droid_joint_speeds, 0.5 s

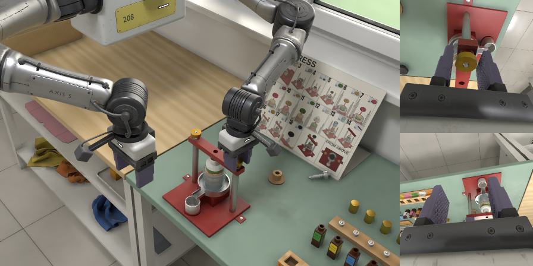R joints 111 61 -124 112 94 -72 -43, 471 -341 326, 0 0 -100, -100 0 0, 60. L joints 77 7 -100 82 79 -77 74, 505 -51 202, 0 0 -100, -6 -100 0, 37. Torso joints 453. Base. Camera 1067 -728 994, -56 54 -63, 68 73 2

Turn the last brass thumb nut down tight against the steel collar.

[0.00, 0.00, 0.00, 0.00, 0.00, 0.00, 0.00, 0.36, -0.10, 0.02, 0.14, 0.01, -0.12, -0.10, 2.06, 0.61, 0.001, 0.000, 0.000, 0.000]
